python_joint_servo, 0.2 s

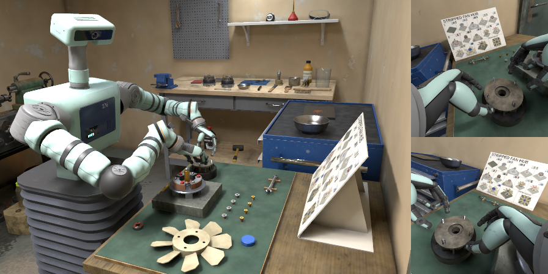R joints 69 18 -68 111 51 -92 134, 407 151 88, -3 53 -85, 100 7 1, 27, tips 13 12 104, 13 66 105, 5 37 62. L joints 2 68 -3 135 74 -62 78, 399 249 86, 4 -53 -85, -100 -7 0, 26, tips 13 -12 105, 13 -65 105, 5 -37 62. Torso joints 246. Base. Camera 885 -912 583, -37 87 -32, 93 37 -4
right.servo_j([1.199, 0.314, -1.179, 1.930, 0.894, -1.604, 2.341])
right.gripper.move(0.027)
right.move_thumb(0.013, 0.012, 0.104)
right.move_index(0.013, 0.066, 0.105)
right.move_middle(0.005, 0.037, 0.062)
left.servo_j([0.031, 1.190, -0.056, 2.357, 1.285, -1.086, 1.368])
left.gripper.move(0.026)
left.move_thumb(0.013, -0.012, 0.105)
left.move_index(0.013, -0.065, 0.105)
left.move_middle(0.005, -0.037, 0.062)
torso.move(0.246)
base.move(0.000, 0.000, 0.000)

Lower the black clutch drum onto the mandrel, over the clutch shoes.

right.servo_j([1.198, 0.314, -1.179, 1.930, 0.892, -1.602, 2.341])
right.move_thumb(0.013, 0.011, 0.104)
left.servo_j([0.032, 1.190, -0.057, 2.355, 1.284, -1.086, 1.367])
left.gripper.move(0.027)
left.move_thumb(0.013, -0.013, 0.105)
left.move_index(0.013, -0.066, 0.106)
